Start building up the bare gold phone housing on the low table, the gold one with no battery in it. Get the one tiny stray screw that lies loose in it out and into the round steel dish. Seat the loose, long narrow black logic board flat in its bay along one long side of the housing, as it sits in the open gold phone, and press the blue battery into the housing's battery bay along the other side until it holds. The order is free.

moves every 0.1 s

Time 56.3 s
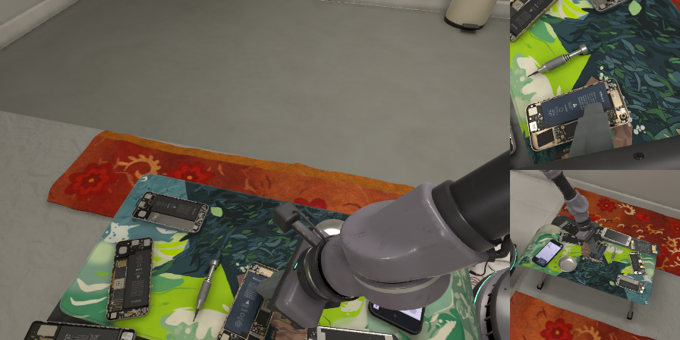C549 R503623301460589521547500588000e581501288

R492497498500498500540
R490499497500497500540
R490500497499497500540
R490500496499497500540
R490500496500497500540
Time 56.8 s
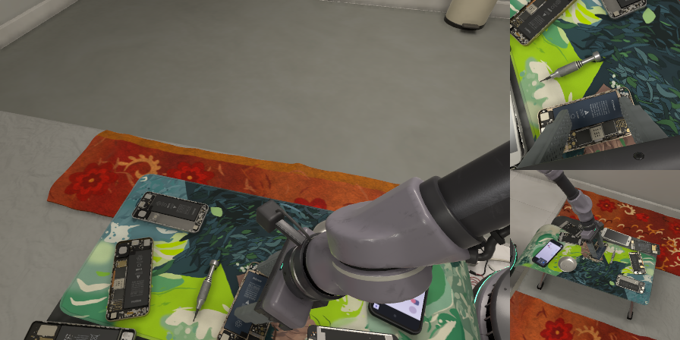C549 R498622299460590519543500590077e582505289

R489500497500497500525
R490502497499497500500
R494501498499498500500
R498500499
hold
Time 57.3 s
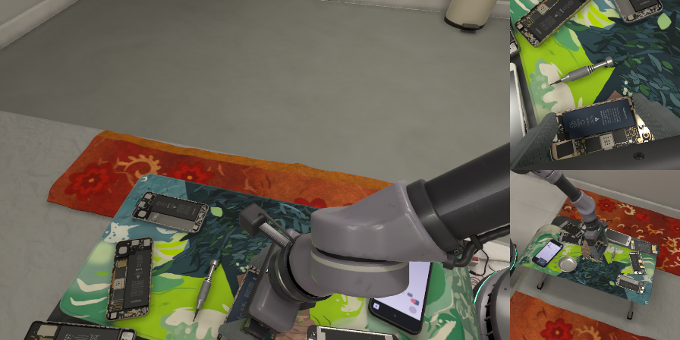C549 R494622298459590517539501592102e584511289

hold
R500503500501500502500
R500505499501500504500
R500505499501500504500
R499503499
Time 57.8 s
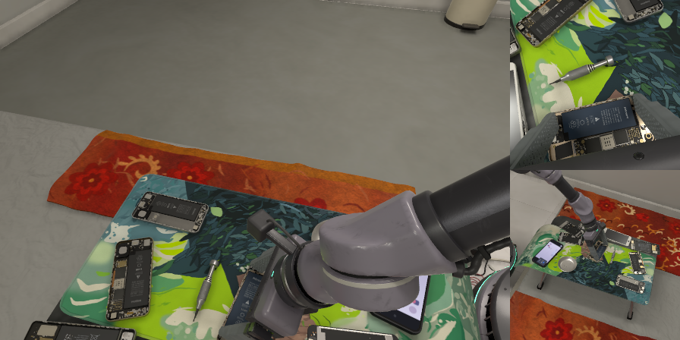C549 R494624298455588518539501592102e584511288

R500503499
R500503500
hold
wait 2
R500500500500500500497
R500500501
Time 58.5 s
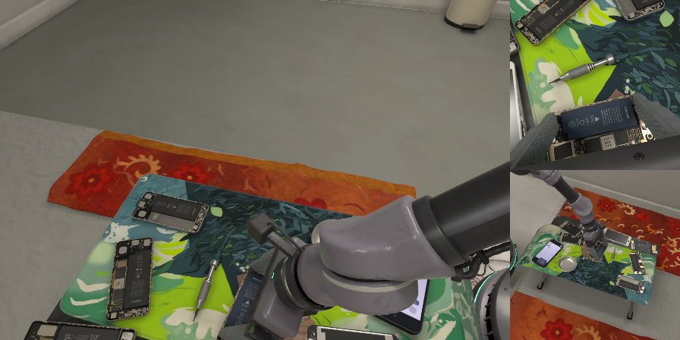C549 R494625298455588518539501592102e585513288

hold
hold
hold
hold
R500500500500500500497
hold
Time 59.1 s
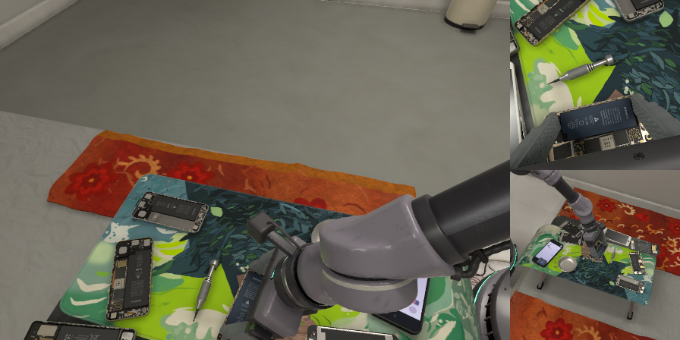C549 R494625298455588518539501592097e585513288

R500500500500500500497
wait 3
R500499500
R500498500
R500498500
R500498500
R500498500
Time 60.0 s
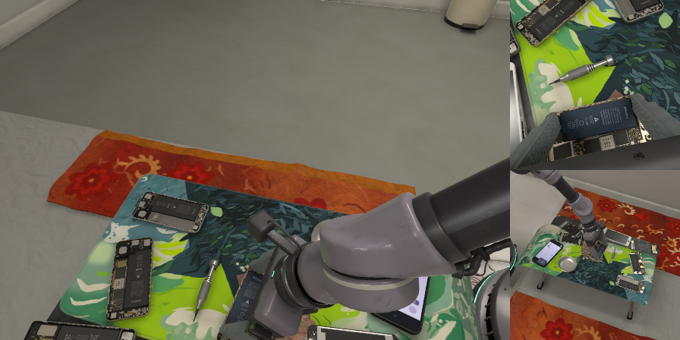C549 R494624298455588518539501592097e584511288

hold
hold
hold
R500501500
R500502500
R500502500
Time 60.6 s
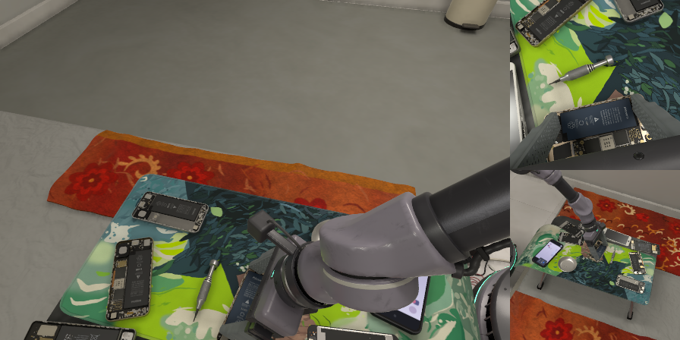C549 R494625298455588518539501592097e584512288

R500501500500500501505
R500501500
hold
hold
hold
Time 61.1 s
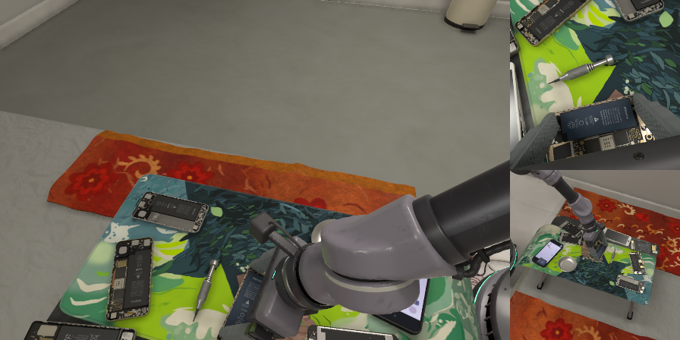C549 R494625298455587518539501592102e584512288

hold
R500493500
R501486500500500499509
R505476499500500498500
R510467499499500496500
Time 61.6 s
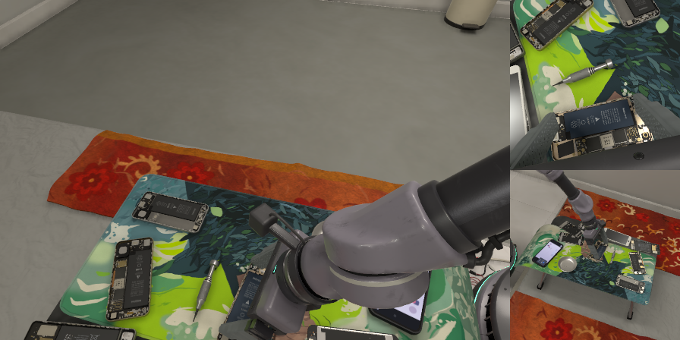C549 R495619298455588518539501592110e581502288

R518460499498500492500
R524461499497500490500
R518475499498500492500
hold
hold
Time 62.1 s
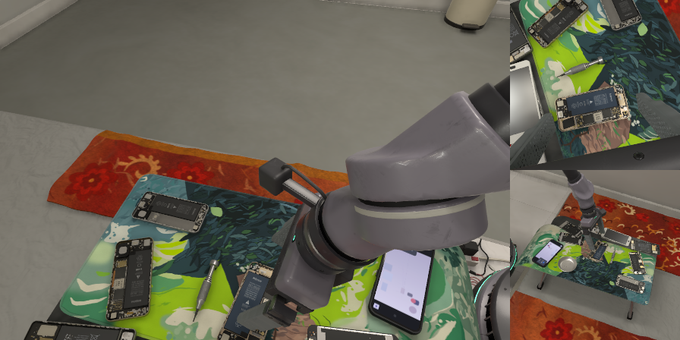C549 R502604297465592515539500592110e578481289

R501500500
hold
hold
hold
hold
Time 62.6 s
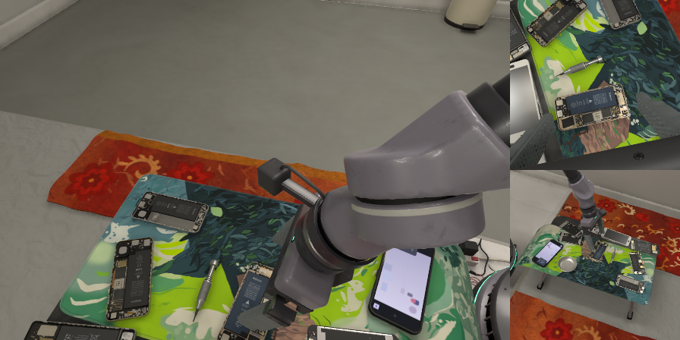C549 R502604297465593515539500592110e578481289

hold
hold
hold
hold
hold
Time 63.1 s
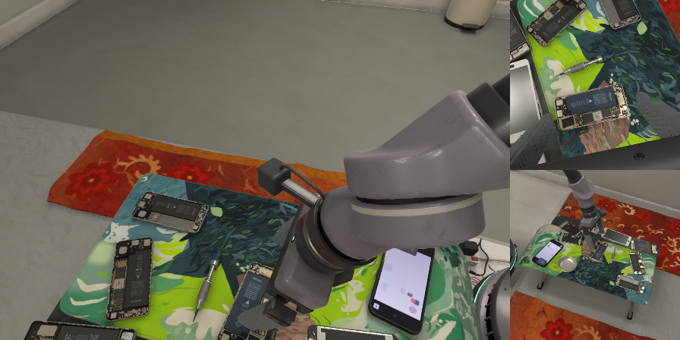C549 R502604297465593515539500592110e578481289

done
